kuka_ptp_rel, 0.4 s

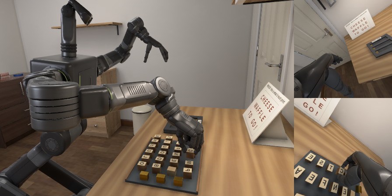R joints 105 54 -101 111 -125 73 -101, 549 -250 53, 0 0 -100, 97 -25 0, 9, tips 15 30 124, 15 63 125, 6 44 69, -9 40 61, -21 40 55. L joints 124 77 -70 123 92 -98 47, 390 319 283, 0 0 -100, -100 0 0, 96, tips 15 12 123, 21 -106 124, 4 -106 125, -13 -107 122, -28 -104 102. Torso joints 191. Base. Camera 508 -850 406, -14 95 -28, 99 14 -5

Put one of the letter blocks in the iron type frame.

R: PTP_REL {A1 0.48, A2 -10.69, A3 2.30, A4 -2.43, A5 1.60, A6 4.85, A7 4.60}
R: GRIP(0.0)
R: SET_thumb({thumb_x -0.1, thumb_y -5.1, thumb_z 2.0})
R: SET_index({index_x -0.1, index_y 4.3, index_z 1.3})
R: SET_middle({middle_x 0.1, middle_y 0.2, middle_z -4.3})
R: SET_ring({ring_x -0.9, ring_y 0.8, ring_z -3.8})
R: SET_little({little_x -0.3, little_y 1.4, little_z -2.5})
